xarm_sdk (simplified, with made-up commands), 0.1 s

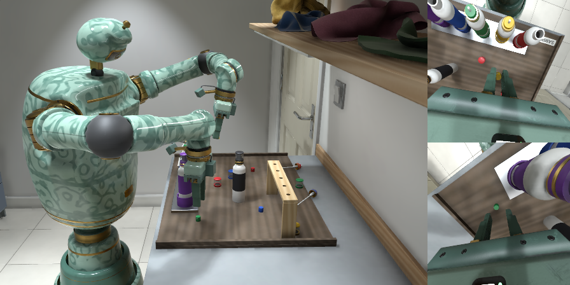R 438 -143 73, 0 0 -100, 2 100 0, 31. L 417 143 171, -20 -6 -98, -29 96 0, 13. Base. Camera 715 -1080 570, -23 92 -32, 97 24 0
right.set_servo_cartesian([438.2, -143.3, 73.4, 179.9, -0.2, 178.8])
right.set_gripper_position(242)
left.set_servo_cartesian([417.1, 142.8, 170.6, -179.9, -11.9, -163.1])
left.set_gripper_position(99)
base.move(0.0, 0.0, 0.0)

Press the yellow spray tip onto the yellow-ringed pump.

right.set_servo_cartesian([438.3, -148.0, 58.9, 179.9, -0.3, 179.7])
left.set_servo_cartesian([368.0, 124.4, 194.2, -179.9, -12.3, -176.9])
left.set_gripper_position(0)
base.move(0.0, 0.1, 0.0)
